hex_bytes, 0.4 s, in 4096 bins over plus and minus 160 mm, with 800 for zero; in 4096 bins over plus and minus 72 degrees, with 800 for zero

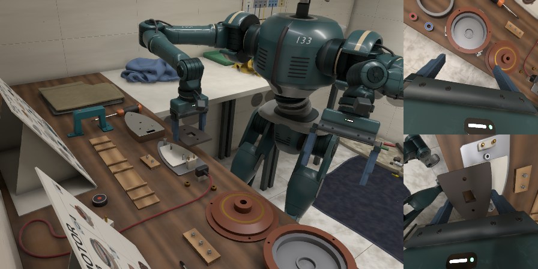R -20 489 905, 1 100 1, -81 1 -59, 86. L 296 384 572, -28 87 -41, -83 0 56, 110. Base. Camera 558, 2 48 88, 100 -4 0

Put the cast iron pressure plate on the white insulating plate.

7FD9ED88A8018098005DC800800800800800800000800800800
